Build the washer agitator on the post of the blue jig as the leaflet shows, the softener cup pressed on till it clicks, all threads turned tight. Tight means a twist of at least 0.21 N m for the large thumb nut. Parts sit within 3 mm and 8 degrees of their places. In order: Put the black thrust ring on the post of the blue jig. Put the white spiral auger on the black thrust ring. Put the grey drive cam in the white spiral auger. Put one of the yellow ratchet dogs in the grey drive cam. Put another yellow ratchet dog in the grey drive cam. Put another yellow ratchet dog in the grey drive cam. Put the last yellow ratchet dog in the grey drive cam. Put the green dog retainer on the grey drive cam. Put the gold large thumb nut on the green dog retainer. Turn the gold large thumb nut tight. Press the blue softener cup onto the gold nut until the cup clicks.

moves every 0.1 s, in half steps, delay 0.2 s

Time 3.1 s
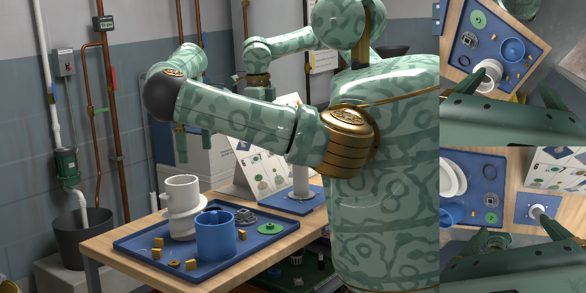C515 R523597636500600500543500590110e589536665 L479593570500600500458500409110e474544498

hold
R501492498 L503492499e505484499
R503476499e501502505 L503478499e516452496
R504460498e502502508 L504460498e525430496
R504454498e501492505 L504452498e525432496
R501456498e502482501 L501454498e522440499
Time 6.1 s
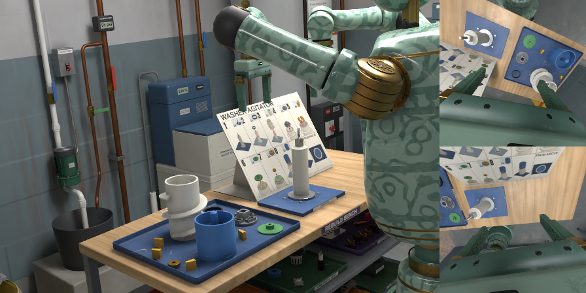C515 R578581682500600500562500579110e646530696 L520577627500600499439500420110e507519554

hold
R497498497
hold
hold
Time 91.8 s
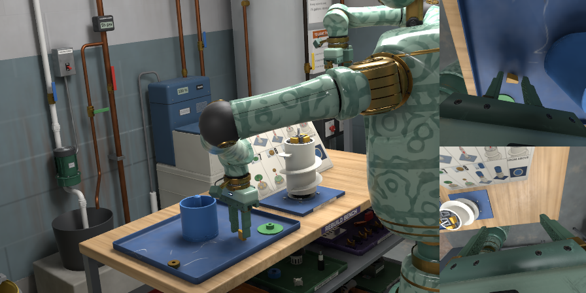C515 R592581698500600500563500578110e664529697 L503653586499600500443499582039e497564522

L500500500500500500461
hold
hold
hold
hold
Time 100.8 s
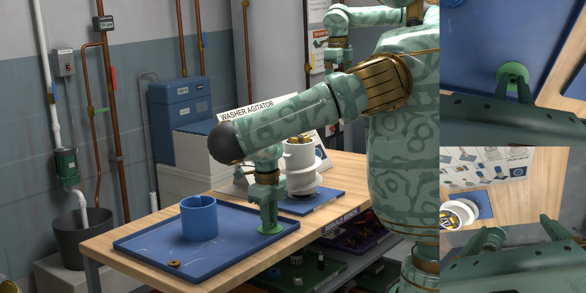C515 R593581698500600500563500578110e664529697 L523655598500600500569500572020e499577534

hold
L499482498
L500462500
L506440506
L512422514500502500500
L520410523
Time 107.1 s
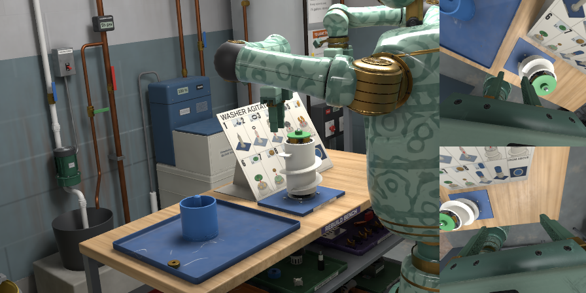C515 R592581698500600500563500578110e665529697 L532597631500600501545499589037e505538564

L428536424500462500500e474516416
L431536426498464501500e479520418
L431538426498464501500
L432540428500464500500
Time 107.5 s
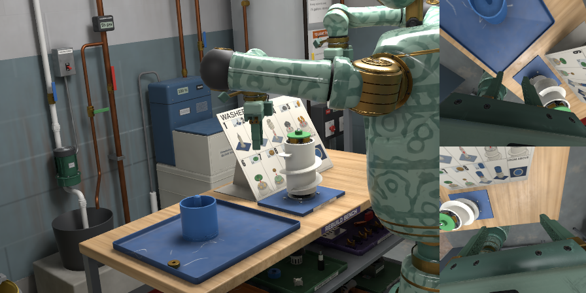C515 R592581698500600500563500578110e665529697 L517604614500600501518499598040e498540545

L433542425500464500504
L432542428498464501500
L433544430498464501500
L433544430500464500500
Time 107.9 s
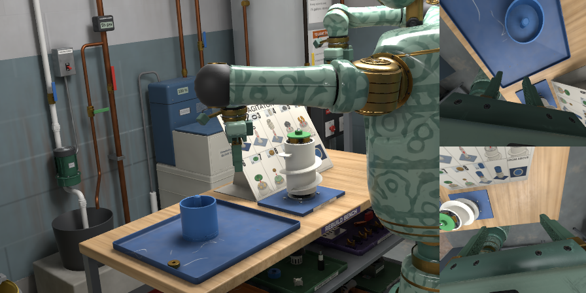C515 R592581698500600500563500578110e665529697 L502613597500600501490499599044e496546526

L436544430500464500500
L435546429500464500500
L436548430500464500500
L434550431500464500500e510514465
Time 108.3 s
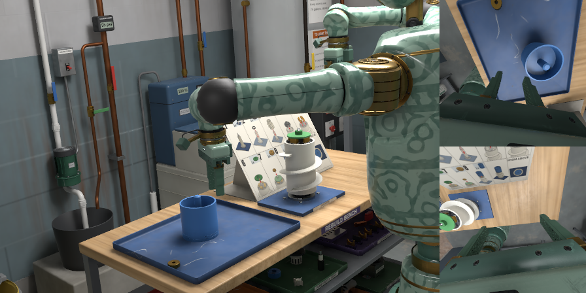C515 R593581698500600500563500578110e665529697 L487623581500600500463500593044e497552512

L435550433499464503500
L437552432499464503500
L441552435500464500500
L449548446500470500500
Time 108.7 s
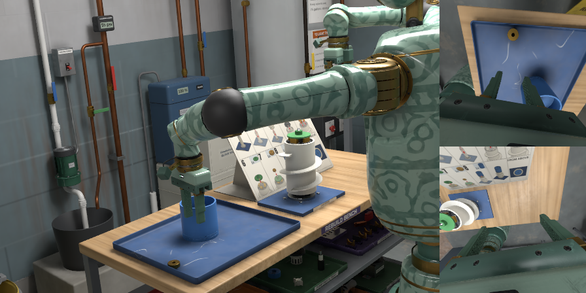C515 R592581698500600500563500578110e665529697 L473635566500600500438500579044e500555503

L461542460501476502500
L477528476501484502500
L491516489501492502500
L498508497500496500500
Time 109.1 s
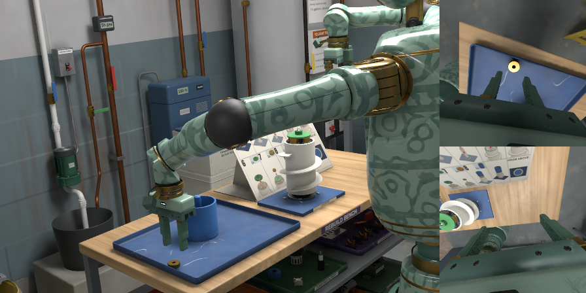C515 R592581698500600500563500578110e665529697 L462645554500600500422500563044e501560501

hold
L500500500
hold
hold
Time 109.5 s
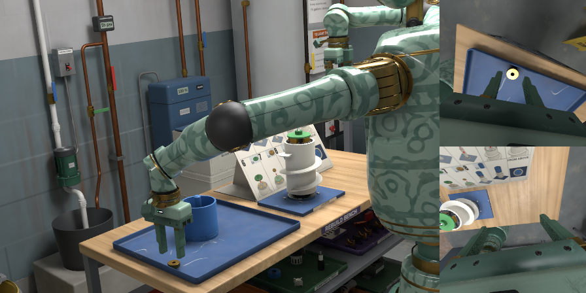C515 R593581698500600500563500578110e665529697 L461648552500600500419500559044e501561501

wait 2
L502520503
L505540504
L504536503
L500520500501500502500
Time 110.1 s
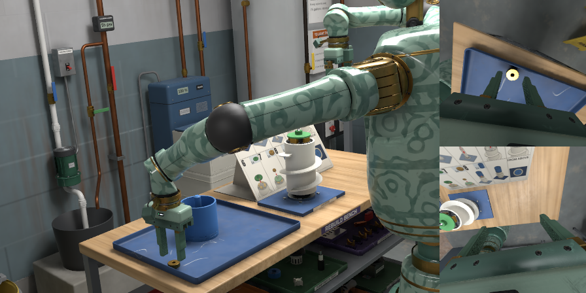C515 R593581698500600500563500578110e664529697 L461651553500600500419500559044e501562502

L500508500
L502504499
hold
hold
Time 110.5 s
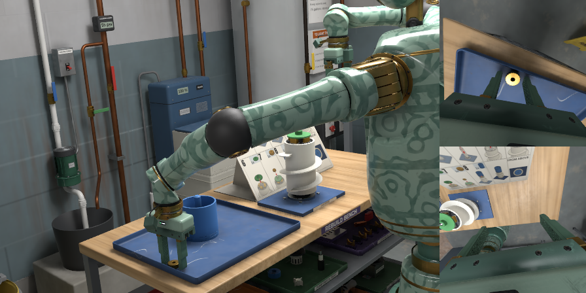C515 R593581698500600500563500578110e664529697 L461655553499600500419499559044e500564504

L500498500500500500460
L500498500500500500460
L500498500500500500467
hold
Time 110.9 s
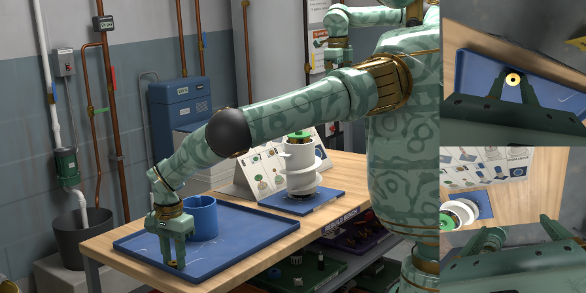C515 R593581698500600500563500578110e664529697 L461656553499600500419499559027e500564504

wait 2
L500482500
L504464503500498500500
L520448519500488500500e500470491
L540440539500478500500
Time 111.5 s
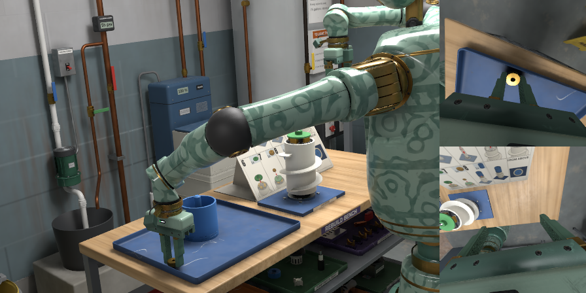C515 R592581698500600500563500578110e664529697 L461653553499600500419499559026e501564503

L555438557499472498500
L564440565499466498500
L568444568499464498500
L569446569499464498500
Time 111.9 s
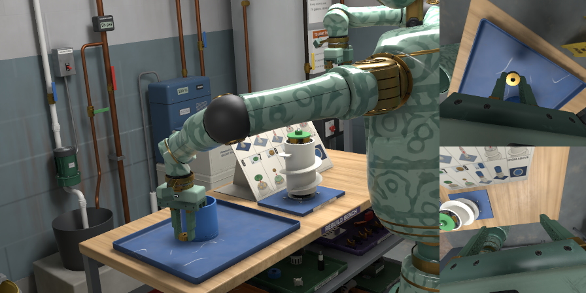C515 R593581698500600500563500578110e664529697 L470640563499600500410499544026e500558502

L570446571499466498500
L570446571499466498500e489464550
L570448571502464499500e491458558
L570450571502464499500e493464566
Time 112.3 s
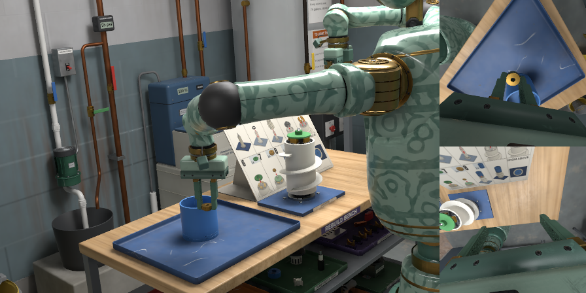C515 R592581698500600500563500578110e664529697 L485628578499600500402499518026e498552510

L570450571499466498500e496464571
L570450571499466498500e502456577
L571450573502464499500e507454574
L572450572502464499500
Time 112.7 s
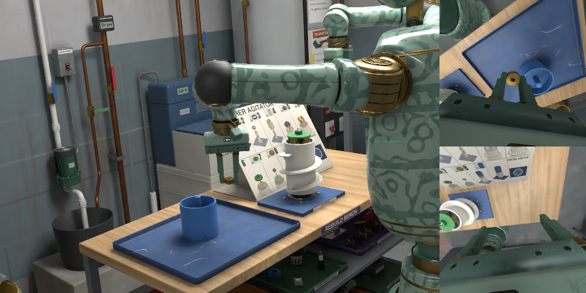C515 R592581698500600500563500578110e664529697 L499617595499600499400499491026e496544524

L572450572500464500500
L570452571500464500500
L570454571502466499500
L571454573502466499500
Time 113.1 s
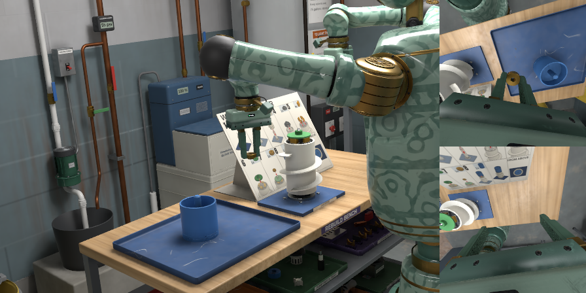C515 R592581698500600500563500578110e664529697 L515607611499600499407499464026e499533542

L572454575502464499500
L573456574502464499500
L573456574502464499500
L571458573500466500500
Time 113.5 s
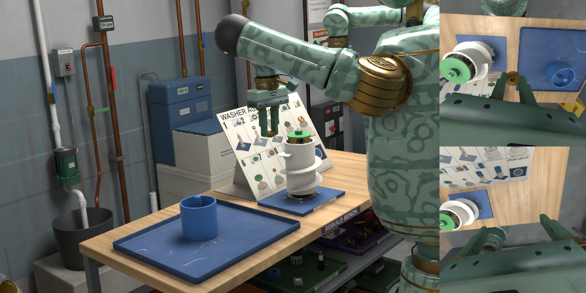C515 R592581698500600500563500578110e664529697 L530597628499600499420499440026e508523560

L573462574500466500500
L569470569502468499500
L553490553502474499500
L531510531502484499500e520522532
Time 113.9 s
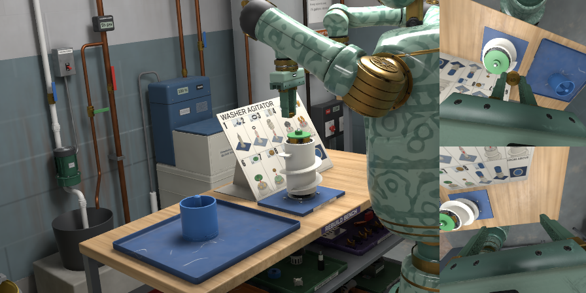C515 R593581698500600500563500578110e664529697 L545588644499600498439498421026e522517577

L512512514e500524516
hold
L499500498
hold
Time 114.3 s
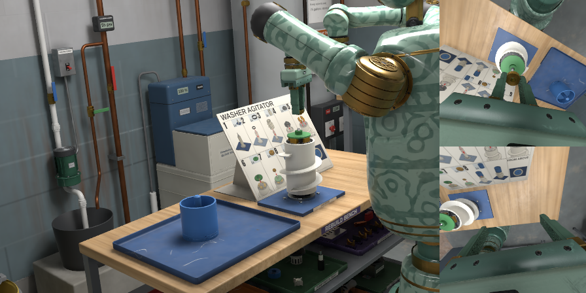C515 R592581698500600500563500578110e664529697 L551589651500600499447499415026e529519584

hold
L500500500500498500500
hold
hold
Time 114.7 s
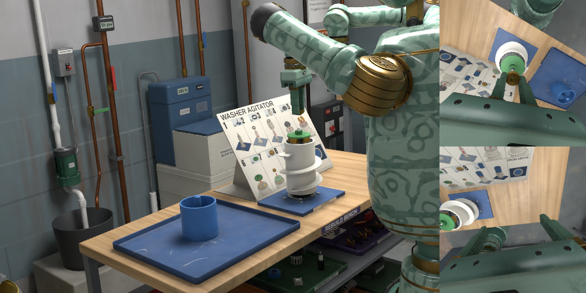C515 R593581698500600500563500578110e665529697 L551589651500600499447499415026e529519584

L503518496
L504538495
L501542497
L497534499
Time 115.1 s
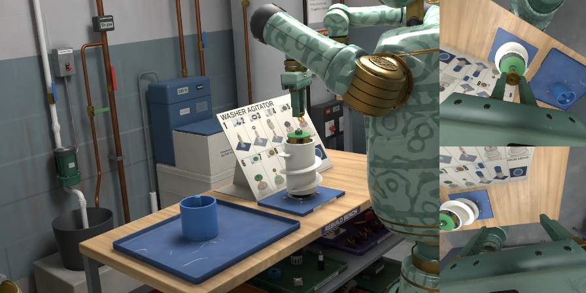C515 R593581698500600500563500578110e665529697 L551592651500600499448499415026e529520585

L494524501
L492516502
L494508501
L497502495498500501500
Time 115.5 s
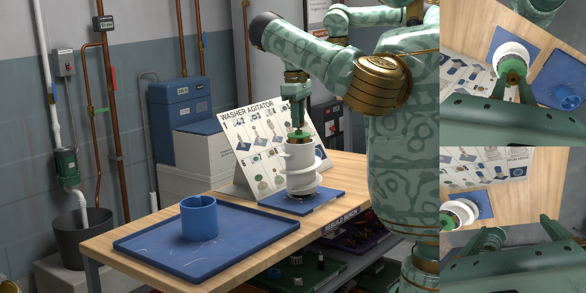C515 R593581698500600500563500578110e665529697 L550599651500600499448499415026e527524586

L496500497
hold
L496500497499506503500
L496500497499532503500
L496500497500560500500
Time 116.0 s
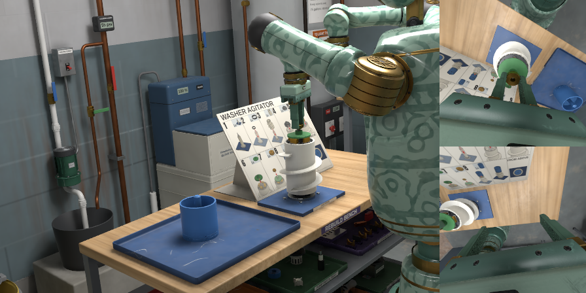C515 R593581698500600500563500578110e665529697 L550600651500600500448500415026e527525586

L496500497500582500500
L496500497501596502500
L496500497501602502500
L496500497500602500500
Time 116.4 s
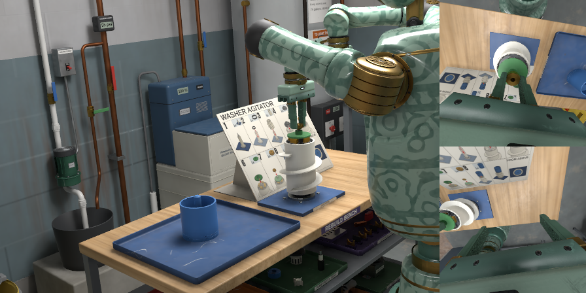C515 R593581698500600500563500578110e665529697 L551600651500600500418500442026e524530586

L496500497500604500500
L496500497500604500500
L495500496500604500500
L494500497502604499500
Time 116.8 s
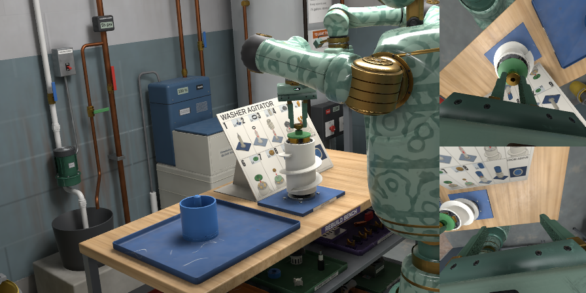C515 R593581698500600500563500578110e665529697 L551600651500600500401500516026e522538586

L494500497500602500500
L494498497500602500500
L492498498500602500500
L492498498500602500500
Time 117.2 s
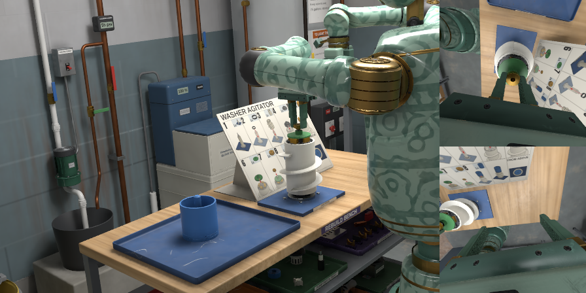C515 R593581698500600500563500578110e665529697 L551600651500600499441501580026e520546586

L492498498500602500500
L490498499501602502500
L491496500503604501500
L491496500503602501500
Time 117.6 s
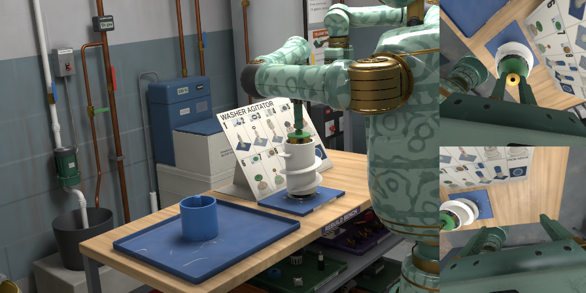C515 R593581698500600500563500578110e665529697 L551600651501600499513501599026e521553587

L491496500503602501500
L491494500503604501500
L491494500503602501500e511538503
L492494502503602501500e509526504
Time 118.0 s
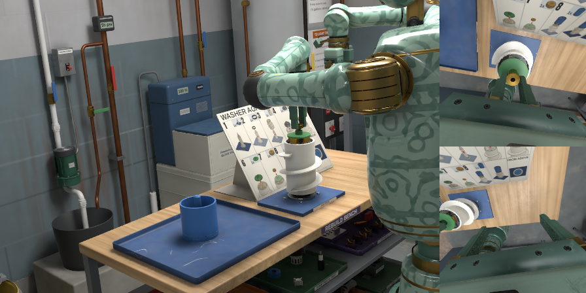C515 R593581698500600500563500578110e665529697 L551600651500600498579501561026e522560587

L492492502502604499500e501502502
L492492502502602499500e500498500
L492492502502594499500e499498498
L492490502502582499500e500504500
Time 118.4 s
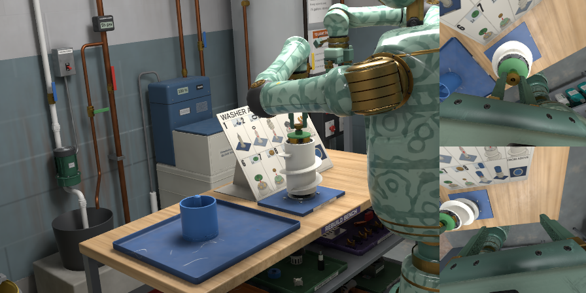C515 R593581698500600500563500578110e664529697 L551600651500600498599500488026e524565588

L492490502502548499500
hold
hold
hold
